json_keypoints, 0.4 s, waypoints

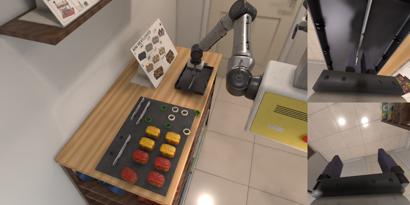R 598 5 300, 0 0 -100, 0 100 0, 94. L 341 529 51, 0 1 -100, -8 100 1, 16. Base. Camera -783 178 992, 60 36 -72, 47 -88 -5
{"right": {"points": [598.0, 4.6, 419.9, 598.0, -52.4, 299.9, 598.0, 61.6, 299.9]}, "left": {"points": [340.6, 528.0, 171.0, 339.7, 546.5, 51.1, 342.4, 511.0, 50.8]}, "base": [0.0, 0.0, 0.000]}

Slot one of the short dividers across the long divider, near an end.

{"right": {"points": [597.9, 4.7, 419.8, 597.8, -52.3, 299.8, 597.8, 61.7, 299.8]}, "left": {"points": [290.9, 545.5, 216.2, 288.4, 572.2, 96.2, 292.9, 518.8, 96.2]}, "base": [-0.1, -0.1, 0.000]}
